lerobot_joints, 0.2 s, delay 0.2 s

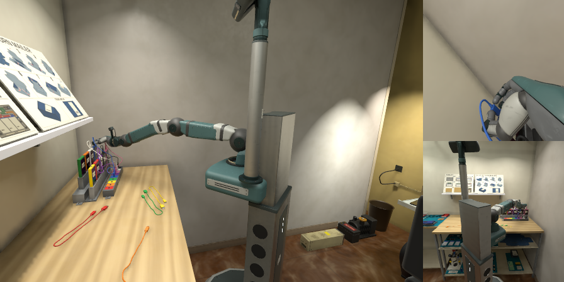R joints -12 77 36 -13 84, 947 217 217, 64 74 -19, 75 -66 -3, 9, tips 17 30 106, 18 63 108, 6 44 78. Torso joints 650. Base. Camera -320 871 501, 52 -83 -20, -84 -53 3
{"j1.pos": -11.5, "j2.pos": 77.2, "j3.pos": 35.9, "j4.pos": -13.3, "j5.pos": 84.5, "grip.pos": 9, "thumb_x.pos": 16.8, "thumb_y.pos": 29.5, "thumb_z.pos": 106.0, "index_x.pos": 17.7, "index_y.pos": 63.1, "index_z.pos": 107.8, "middle_x.pos": 6.4, "middle_y.pos": 43.9, "middle_z.pos": 77.9, "t1.pos": 649.6, "forward.pos": 0.0, "left.pos": 0.0, "turn_left.pos": 0.0}

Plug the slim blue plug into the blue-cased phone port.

{"j1.pos": -11.6, "j2.pos": 76.4, "j3.pos": 36.2, "j4.pos": -12.8, "j5.pos": 84.4, "grip.pos": 7, "thumb_x.pos": 17.6, "thumb_y.pos": 32.9, "thumb_z.pos": 106.2, "index_x.pos": 17.7, "index_y.pos": 60.4, "index_z.pos": 107.7, "middle_x.pos": 6.0, "middle_y.pos": 43.9, "middle_z.pos": 74.9, "t1.pos": 649.6, "forward.pos": 0.0, "left.pos": 0.0, "turn_left.pos": 0.0}
